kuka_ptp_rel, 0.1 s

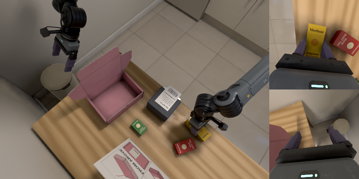R joints -2 48 -32 121 -16 -76 -91, 428 -295 970, 53 -25 -81, -42 -91 0, 94. L joints 11 45 -42 87 -48 -60 -29, 387 378 802, 14 29 -95, 90 -44 0, 50. Torso joints 584. Base. Camera 658 149 1595, -37 -15 -92, -44 90 3

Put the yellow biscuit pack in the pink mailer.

R: PTP_REL {A1 0.04, A2 0.01, A3 -0.08, A4 -0.01, A5 0.04, A6 0.01, A7 0.02}
L: PTP_REL {A1 -0.28, A2 0.35, A3 0.82, A4 1.29, A5 -1.62, A6 -0.44, A7 0.76}
L: GRIP(40.2)
